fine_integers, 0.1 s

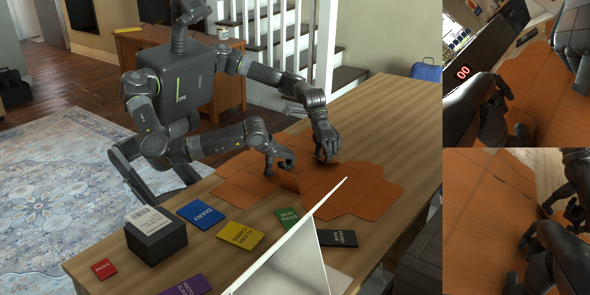R 601 -59 -1, 0 1 -100, 23 97 1, 26, tips 16 18 106, 16 75 107, 6 43 74, -10 40 66, -22 39 60. L 698 55 26, 21 -16 -96, -77 59 -26, 26, tips 17 -19 106, 16 -75 107, 6 -44 74, -10 -40 66, -22 -39 60. Base. Camera 1282 -980 728, -63 61 -48, 72 69 -6
60115,-5875,-111,3684,31161,125,2581,1630,1846,10648,1623,7540,10736,593,4314,7447,-999,4005,6560,-2160,3911,5994,69786,5494,2636,-13297,26929,-3643,2578,1654,-1878,10588,1633,-7536,10741,617,-4375,7385,-984,-4023,6644,-2169,-3927,5950,0,0,0

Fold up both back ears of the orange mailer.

60092,-5944,-484,3714,31190,-6,2772,1704,1865,10710,1531,7812,10892,595,4334,7382,-1003,4011,6542,-2137,3911,6009,69410,7198,5051,-10420,28138,-4347,2582,1750,-1878,10589,1633,-7523,10736,548,-4354,7363,-991,-4083,6578,-2154,-3934,5946,6,-12,-3
